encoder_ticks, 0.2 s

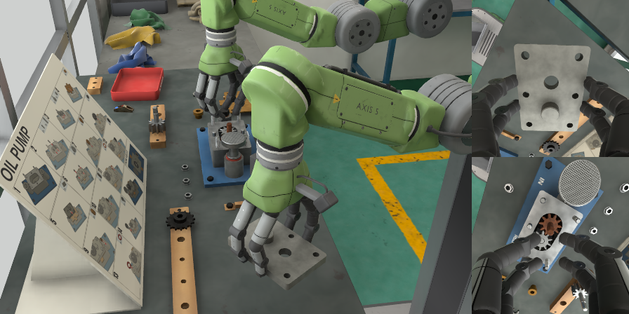R joints -11 -12 84 44 111 158 92, 500 -112 118, 0 0 -100, 86 51 0, 22, tips 18 -19 146, 18 19 146, -18 19 147, -18 -19 147. L joints 16 -21 89 48 67 -156 -94, 467 308 108, 0 0 -100, 82 57 0, 78, tips 19 47 147, 18 -46 147, -18 -46 147, -18 47 147. Torso joints 820. Base. Camera 584 834 606, -10 -84 -54, -99 12 -2
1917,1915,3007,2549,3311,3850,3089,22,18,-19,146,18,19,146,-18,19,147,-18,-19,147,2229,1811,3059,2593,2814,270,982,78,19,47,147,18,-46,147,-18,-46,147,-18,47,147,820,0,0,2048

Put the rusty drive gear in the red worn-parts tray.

1916,1900,2997,2546,3383,3767,3164,22,18,-20,147,18,19,147,-18,19,147,-18,-19,147,2229,1810,3053,2599,2811,273,979,63,19,23,144,18,-8,140,-18,-5,138,-18,3,137,823,0,0,2048
